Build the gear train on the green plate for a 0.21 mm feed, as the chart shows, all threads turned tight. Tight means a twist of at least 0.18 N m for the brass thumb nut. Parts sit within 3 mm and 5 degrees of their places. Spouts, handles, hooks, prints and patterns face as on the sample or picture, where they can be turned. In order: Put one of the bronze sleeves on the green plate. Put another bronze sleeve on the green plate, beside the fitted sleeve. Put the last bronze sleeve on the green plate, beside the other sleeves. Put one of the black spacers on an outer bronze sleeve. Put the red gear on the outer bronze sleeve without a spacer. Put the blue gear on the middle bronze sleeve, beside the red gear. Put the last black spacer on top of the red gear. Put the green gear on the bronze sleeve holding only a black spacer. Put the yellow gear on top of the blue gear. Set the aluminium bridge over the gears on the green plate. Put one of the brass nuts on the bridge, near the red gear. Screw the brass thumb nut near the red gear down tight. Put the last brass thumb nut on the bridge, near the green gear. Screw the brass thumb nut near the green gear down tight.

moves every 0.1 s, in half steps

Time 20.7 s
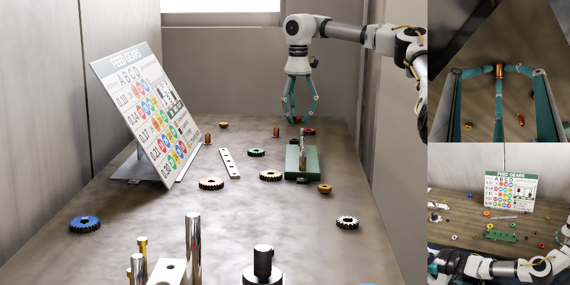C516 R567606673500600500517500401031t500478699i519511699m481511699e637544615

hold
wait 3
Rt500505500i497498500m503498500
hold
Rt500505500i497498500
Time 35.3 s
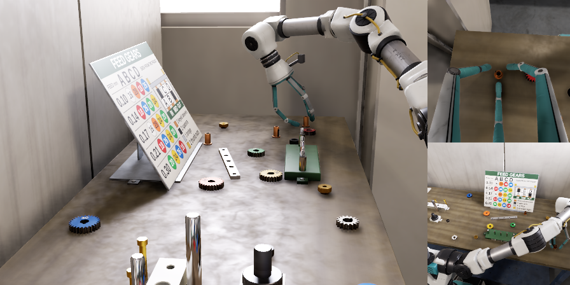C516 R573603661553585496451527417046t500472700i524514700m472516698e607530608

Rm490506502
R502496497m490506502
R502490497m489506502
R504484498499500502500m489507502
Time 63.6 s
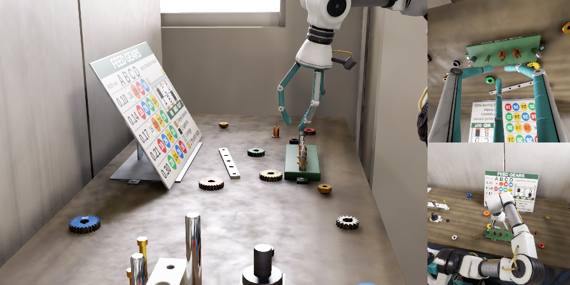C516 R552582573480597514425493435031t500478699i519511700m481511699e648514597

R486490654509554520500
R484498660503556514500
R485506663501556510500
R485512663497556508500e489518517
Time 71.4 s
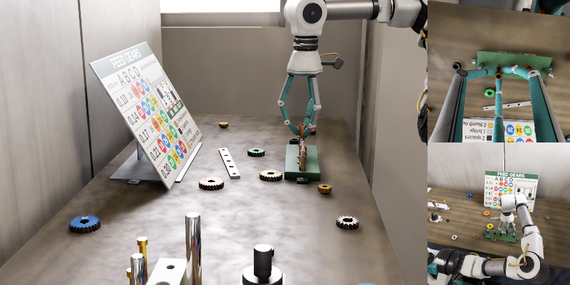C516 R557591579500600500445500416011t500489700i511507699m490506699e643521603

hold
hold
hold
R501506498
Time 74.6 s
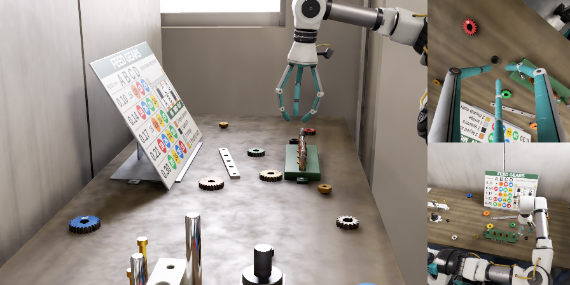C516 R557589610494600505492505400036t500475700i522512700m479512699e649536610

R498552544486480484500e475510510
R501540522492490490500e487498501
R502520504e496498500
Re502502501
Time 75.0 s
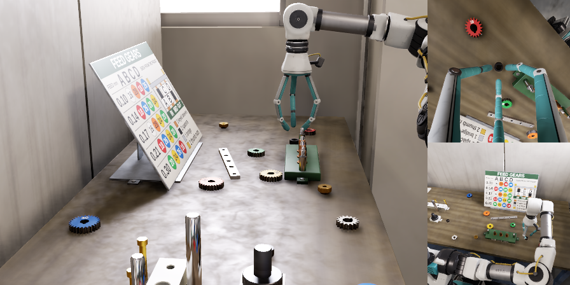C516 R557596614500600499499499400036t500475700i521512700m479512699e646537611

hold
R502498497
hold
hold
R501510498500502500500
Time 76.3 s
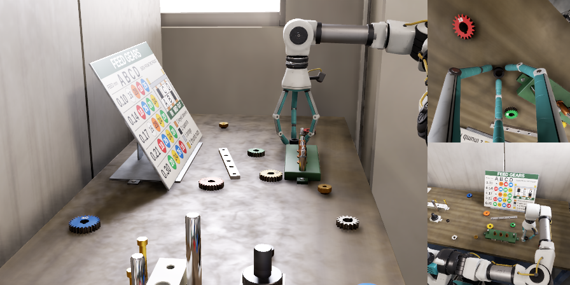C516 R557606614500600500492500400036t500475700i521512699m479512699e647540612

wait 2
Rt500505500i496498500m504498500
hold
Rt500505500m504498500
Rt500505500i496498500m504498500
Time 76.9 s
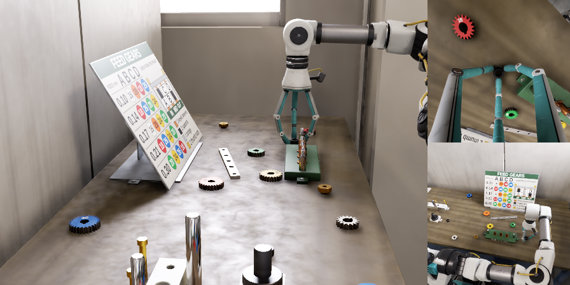C516 R557606614500600500492500400028t500480699i518510699m482510699e647540612

Rt500505500m504498500
Rt500505500i496498500
Rt500502499i498499499m502499499
Rt500505498i493496498m507496498
Rt500509497i488493496m512493496
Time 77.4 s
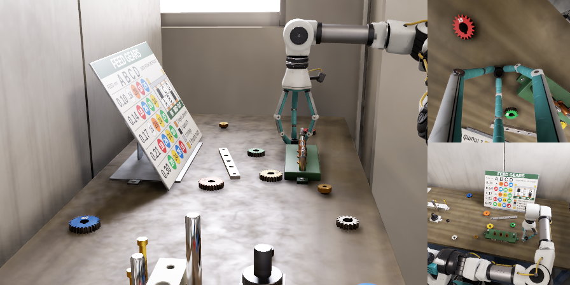C516 R557606614500600500492500400023t500483699i516509699m484509699e647540612

Rt500511496i486492495m514492495
R501494498
R501480498t500510497
R500456496502500501500m514492495
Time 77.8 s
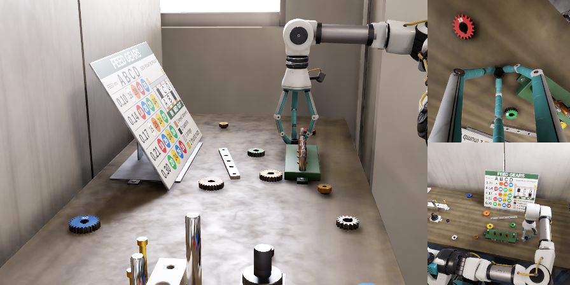C516 R557606614500600500492500400021t500484698i515509699m485509699e647539612

R502426489505498503500
R505408470511490509500
R504400441521480516500
R505408409521470516500
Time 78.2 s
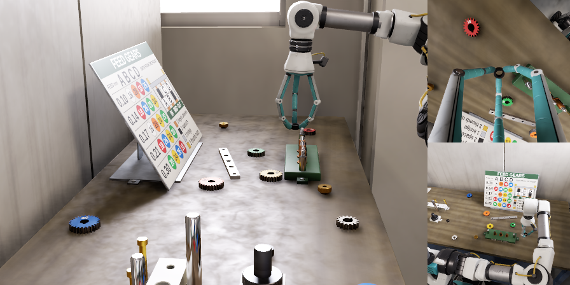C516 R557593610495600506497505400021t500484699i515509699m485509699e649534609

R504426384515460510500
R501452375504456500500
R498478376497454493500
R497500392489460488500
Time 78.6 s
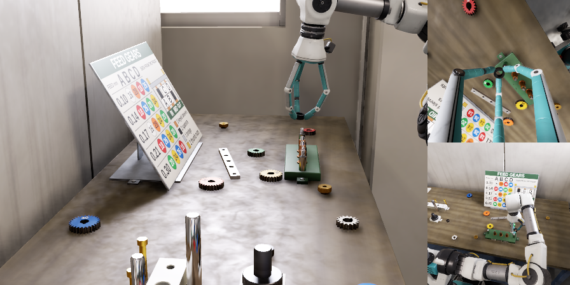C516 R557583591490599510521512403021t500484699i515509699m485509699e649527606

R497518415483466482500
R496528446483478482500
R499534471489488488500
R501526487
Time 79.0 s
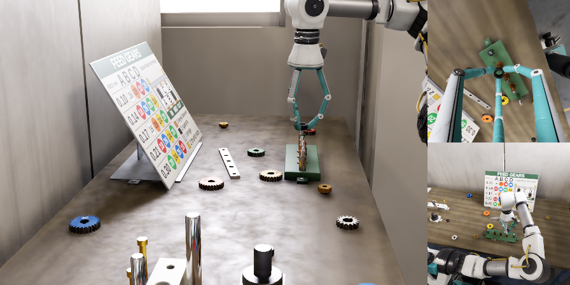C516 R557587579499600501537501407021t500484699i515509699m485509699e642524606

R503514495
R502504497498500499500
hold
hold
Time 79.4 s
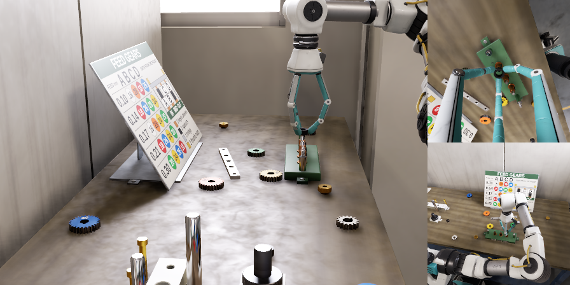C516 R557589578500600500537500407021t500484699i515509699m485509699e641526607

hold
R501502498
R501508498
R503514499e499522513
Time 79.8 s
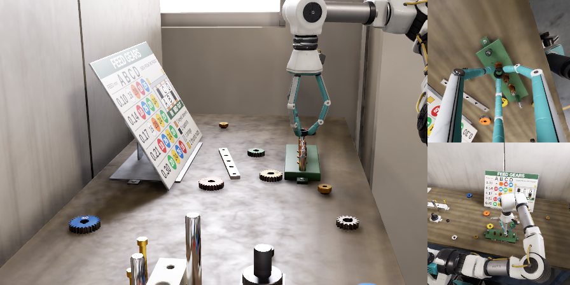C516 R557591578500600500537500407021t500484699i515509699m485509699e641526607

R503518499
R501520498
R501520498t500508498i486493495m515493495
R502518497
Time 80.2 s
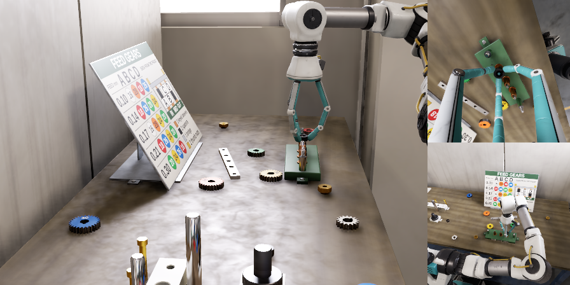C516 R557594578500600500537500407021t500484699i515509699m485509699e641528608

R502514497
R502508497
R501502498502500501500
hold
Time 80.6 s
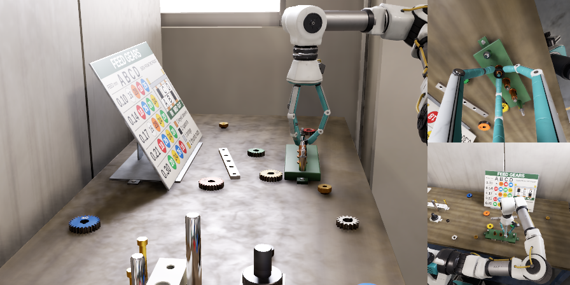C516 R557596578500600500537500407021t500484699i515509699m485509699e641529609

hold
hold
R502506497
R502514497
R502522497
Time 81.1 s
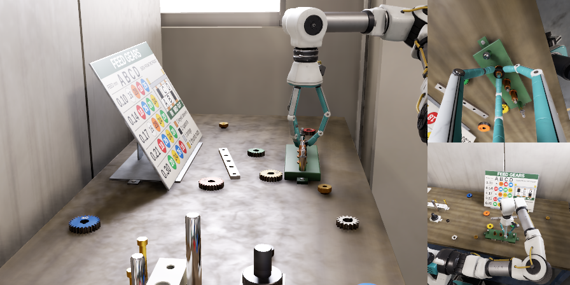C516 R557598578500600500537500407021t500484699i515509699m485509699e641530609

R501522498
R501516498
hold
R502500497
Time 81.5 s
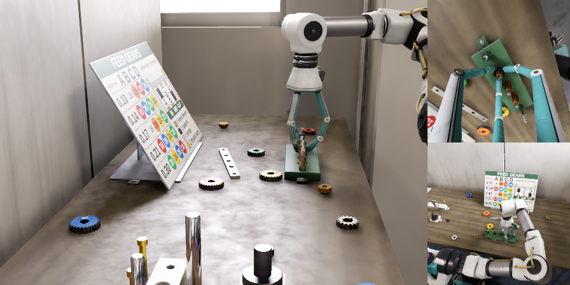C516 R557601579500600500537500407021t500484699i515509699m485509699e640532610

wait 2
Rt500504499i493497498m507496498
R501500498t500501500i500500501m500500501
Rt500499500i501500500m499501500
R501496498t500498500i501501500m499501500
R502482497i502501499m499501499
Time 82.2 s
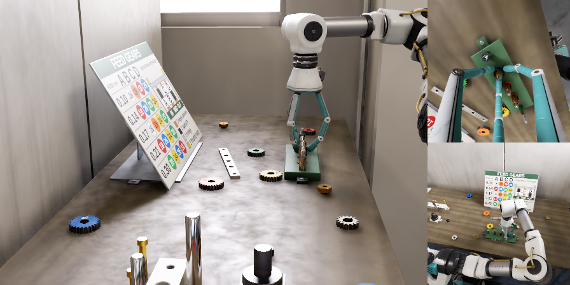C516 R557601579500600500537500407026t500482699i517510699m483510699e641532610

R502464497t500497500i502501500m498501500
R500440496t500491500i507504500m493504500
R501424498t500488500i509505500m491505500
R505426508506500509500m492504500
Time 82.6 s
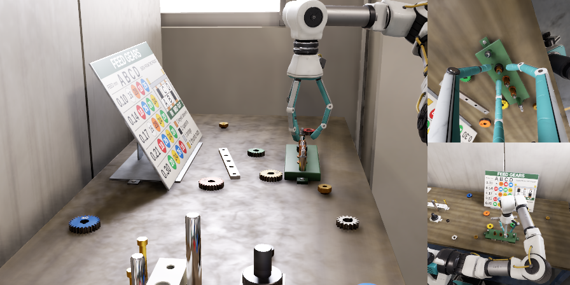C516 R557591579500600500537501407045t500471699i524514699m475515699e641528608

R511440521514500516500i504502500
R522458547526500526500
R530472573535498531500t500499500e582556505
R534482604535498527500e594550493
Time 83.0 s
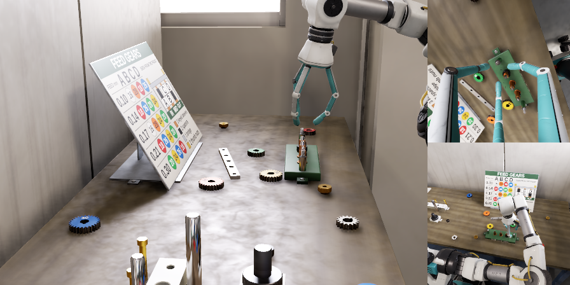C516 R559584589484598515536520409050t500468699i527515699m473516699e651531607

R537490629529498514500e587538486
R538498649521498501500e572528484
R540506658515498495500
R540516658503498488500
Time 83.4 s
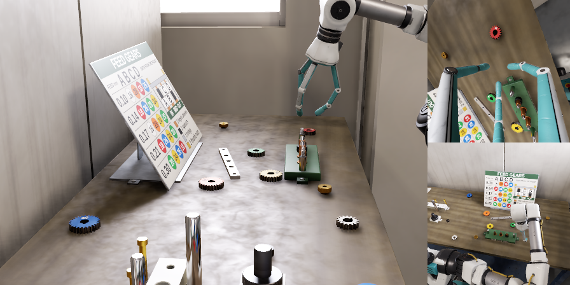C516 R565584615482595526537531412050t500468699i527515699m473516699e664537605

R535524650488498481500
R527536633471498475500
R519548609459498472500
R512550571463500477500e437508529
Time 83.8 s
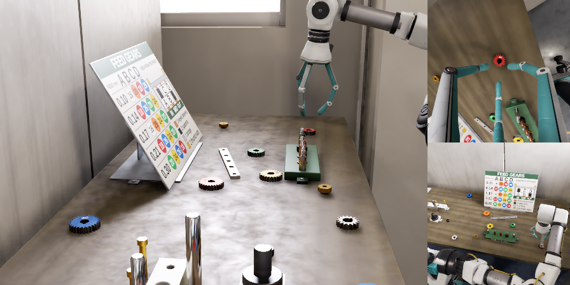C516 R571591636495600507541509409050t500468699i527515699m473516699e660540608

R507544538476500485500e459500517
R505526510
R504508498498500499500
hold
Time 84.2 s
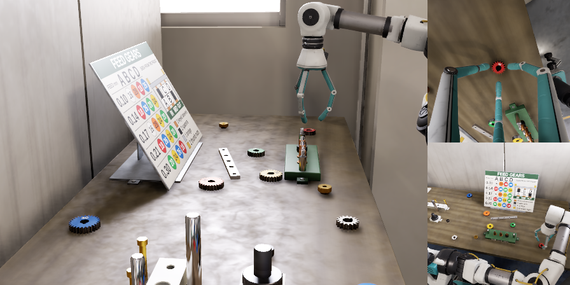C516 R572596639500600500541500409050t500468699i527515699m473516699e656539609

hold
hold
hold
R501510498
R499524497
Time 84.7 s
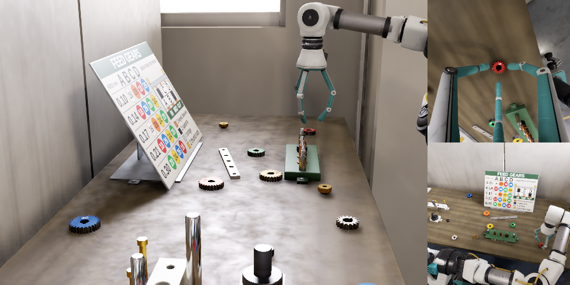C516 R572597639500600500541500409050t500468699i527515699m473516699e656540609

R499542497
R499550497
R502544497
R502530497
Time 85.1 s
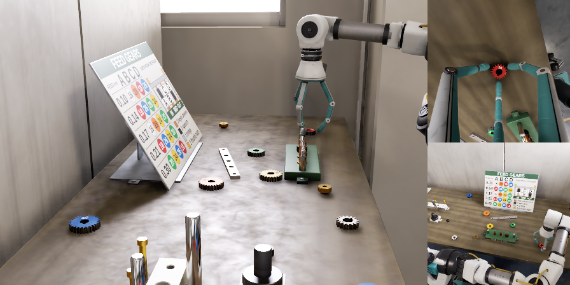C516 R572606639500600500541500409050t500468699i527515699m473516699e656541610

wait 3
Ri501501501
hold
hold
Rt500504500i496498500m504498500
hold
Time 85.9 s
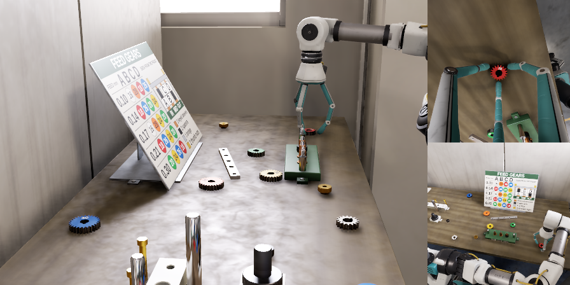C516 R572606639500600500541500409049t500469699i526515699m473515699e657541610

Rt500504500
Rt500504500i496498500m504498500
Rt500504500i496498500
Rt500504500m504498500
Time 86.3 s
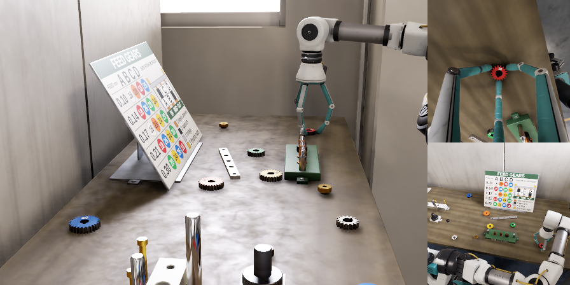C516 R572606639500600500541500409039t500474699i523513699m478513699e657541610

Rt500504500i501500500m504498500
Rt500501500i498499500m502499500
Rt500505498i492495498m507496498
Rt500509497i486492496m512492496
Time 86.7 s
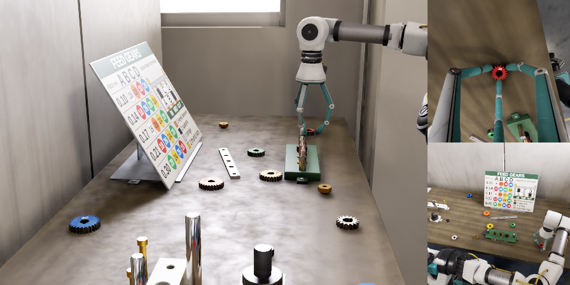C516 R572606639500600500541500409036t500476699i522513699m479513699e657542610

R501494498t500510497i486492496m513492496
R501482498m513492496
R500460496503498502500
R500436488505494503500
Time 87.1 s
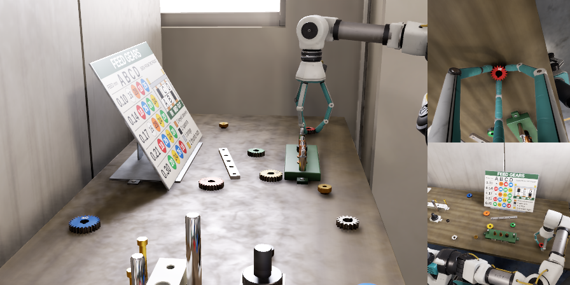C516 R572605639500600500541500409034t500477699i521512699m480512699e657541610

R499420471515484507500
R495416447529468511500e532482480
R490422415538446515500
R484430386544426513500
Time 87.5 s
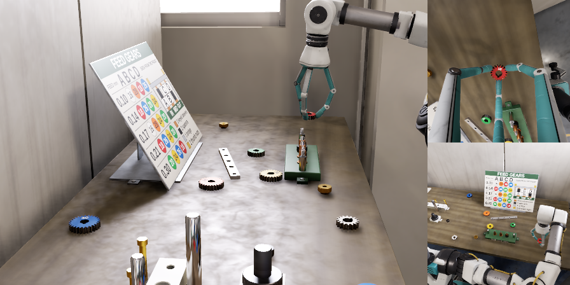C516 R570591633493599513555515418034t500477699i521512699m480512699e662537606

R481442365539412506500
R476454355529402495500
R472464353520396487500
R471474351513394482500
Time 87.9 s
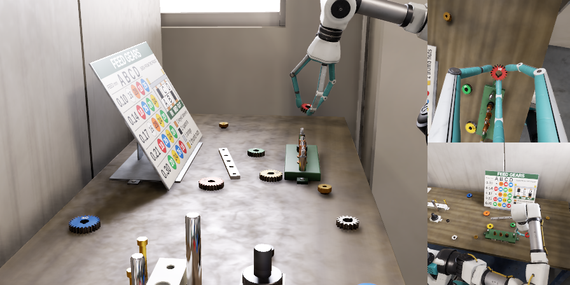C516 R565582610482595526589527464034t500477699i521512699m480512699e663536605

R471480351510394480500
R472486350510394480500
R471494351507394481500
R469500355502394478500
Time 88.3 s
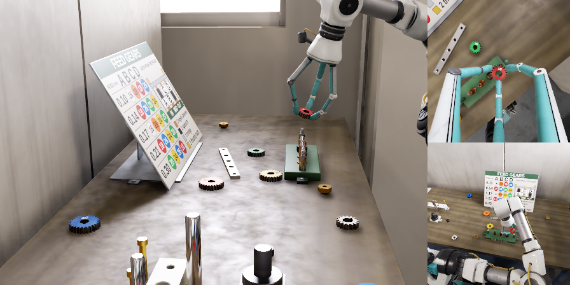C516 R559580584478596520595516527034t500477699i521512699m480512699e652533608

R471506366494400472500
R470512382488412466500m512491496
R473520405484428466500
R477524428483446468500
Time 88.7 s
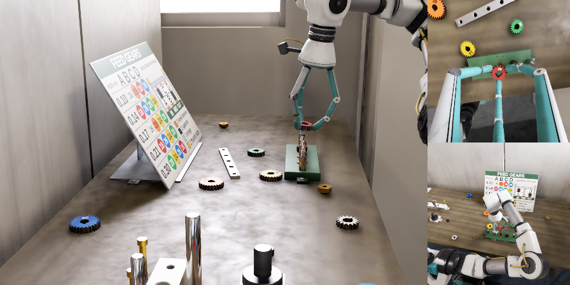C516 R555583562489599507569502573034t500477699i520512699m479511699e638521604

R483530452484464476500
R493530474
R499526490496494495500
R502514497
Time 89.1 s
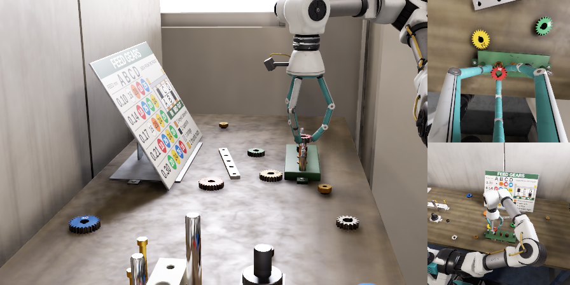C516 R554588556500600499556501583034t500477699i520512699m479511699e630518603

hold
hold
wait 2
R502502497500504500500
R501506498502506501500
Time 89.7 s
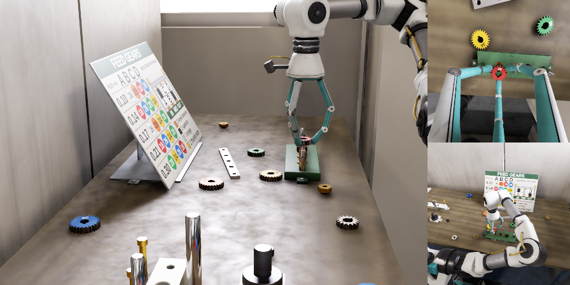C516 R553589556500600499557501582034t500477699i520512699m479511699e629518604

R499512497502508501500
R499514497502508501500
R499518497
R502522497
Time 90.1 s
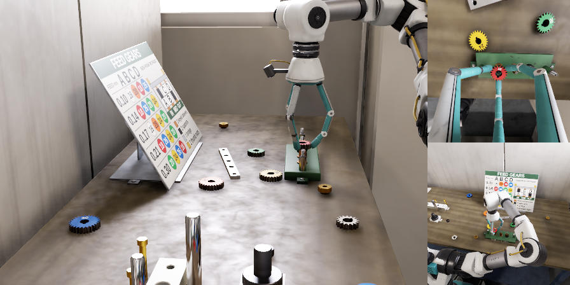C516 R553592556500600500560500580034t500477699i520512699m479511699e629518604

R502522497
R502518497
hold
R501502498
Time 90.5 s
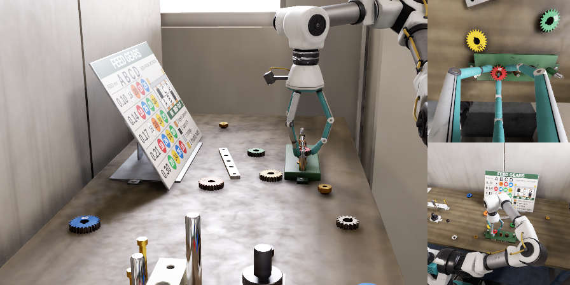C516 R553596556500600500561500579034t500477699i520512699m479511699e628520604

hold
Ri489492497m513493496
hold
R501498498
